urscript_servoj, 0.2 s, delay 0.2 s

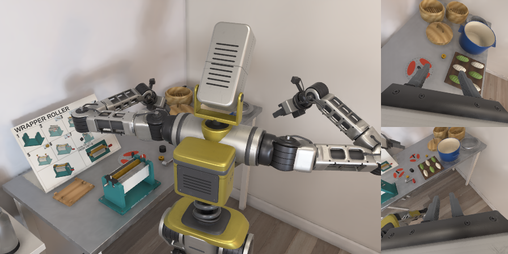R joints 75 71 -43 135 -77 72 10, 359 -149 1179, 39 59 -71, 83 -56 0, 24. L joints 103 105 -100 128 -111 53 29, 414 419 1062, 70 0 -71, -1 -100 0, 70. Torso joints 454. Base. Camera -820 -291 1794, 78 35 -51, 41 -91 -1
servoj([1.3079, 1.2417, -0.7521, 2.3541, -1.3382, 1.2484, 0.1735]) # right
rq_move(199) # right
servoj([1.7987, 1.8252, -1.7507, 2.2276, -1.9394, 0.9313, 0.5071]) # left
rq_move(92) # left
set_torso([0.454])
set_base([0.000, 0.000, 0.0000])

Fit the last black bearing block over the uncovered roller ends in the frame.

servoj([1.3087, 1.2399, -0.7529, 2.3532, -1.3391, 1.2502, 0.1742]) # right
servoj([1.7986, 1.8259, -1.7511, 2.2276, -1.9393, 0.9297, 0.5063]) # left
set_base([0.000, 0.000, -0.1309])
